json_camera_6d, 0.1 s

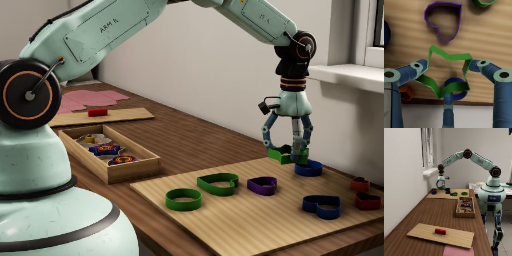R 237 53 1309, -1 97 26, -9 -26 96, 70, tips 0 -44 147, 37 23 147, -36 22 146. Base. Camera 1325, 0 -97 -26
{"arm": {"position": [0.237, 0.053, 1.309], "rotation": [-0.996, 0.016, -0.085, -0.086, -0.258, 0.962], "gripper": 0.070, "thumb": [0.000, -0.044, 0.147], "index": [0.037, 0.023, 0.147], "middle": [-0.036, 0.022, 0.146]}, "base": [0.000, 0.000, 0.000]}

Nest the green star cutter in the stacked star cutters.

{"arm": {"position": [0.180, 0.045, 1.332], "rotation": [-0.995, 0.011, -0.099, -0.098, -0.259, 0.961], "gripper": 0.055, "thumb": [0.000, -0.037, 0.146], "index": [0.032, 0.017, 0.146], "middle": [-0.033, 0.018, 0.145]}, "base": [0.000, 0.000, 0.000]}
